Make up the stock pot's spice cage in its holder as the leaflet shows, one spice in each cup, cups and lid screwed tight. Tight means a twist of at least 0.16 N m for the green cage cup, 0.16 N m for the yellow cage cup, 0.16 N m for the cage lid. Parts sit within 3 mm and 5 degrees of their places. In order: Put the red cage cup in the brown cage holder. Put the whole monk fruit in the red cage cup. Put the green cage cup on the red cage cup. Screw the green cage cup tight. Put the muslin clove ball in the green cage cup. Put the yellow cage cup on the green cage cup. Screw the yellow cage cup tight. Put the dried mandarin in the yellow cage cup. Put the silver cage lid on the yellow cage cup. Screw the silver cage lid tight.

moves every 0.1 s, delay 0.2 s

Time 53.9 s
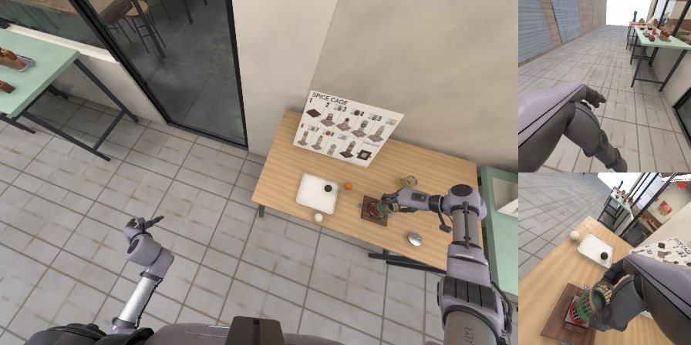C569 R643692285500600500413500549054t515510625i523579625m505579626r489540566l473538559e618619216 L383690269499582558598490515096t515512623i526395624m505394625r484394622l460398603e404630166

Rt501520498i500494499m500494498r500500498l500500498
Rt502531495i499489499m500489497r500500497
Rt502530495i499487498m500487497r500500497l500500497
R500500500500504500500t502530494i499484497m500484496r500500497
R500500501500517500500r500500497l500500498
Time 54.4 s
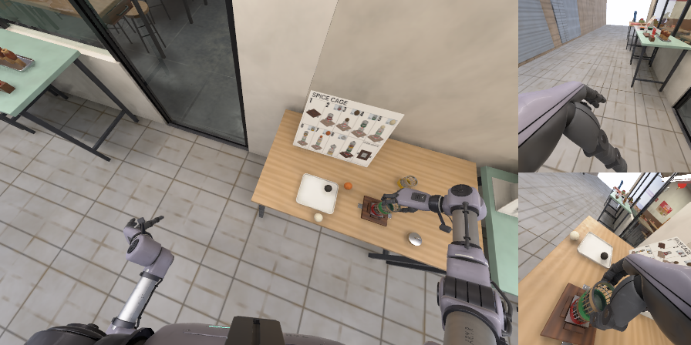C569 R643692285500600500413500549050t515513625i523578626m505579625r489540563l473538557e618619216 L383690269499582558598490515096t515512623i526395624m505394625r484394622l460398603e403630166

R500500500499530500500l500500498
R501501499500540500500r500501497l500500498
R501501500500545500500
R500501499501545500500t503530493r500501497l500501498
R500501499501542500500
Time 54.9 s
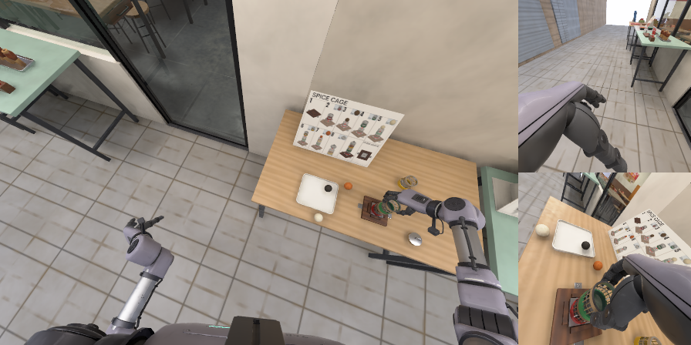C569 R643692285500600499447501585050t514513625i523577625m505578625r488541559l473538554e621618202 L383690269499582558598490515096t515512623i526395624m505394625r484394622l460398603e403630166

R500501499501540500500
R499501500501539500500r500501499l500501499
R499501500501540500500
R500501500500543499500
R500501500499549499500
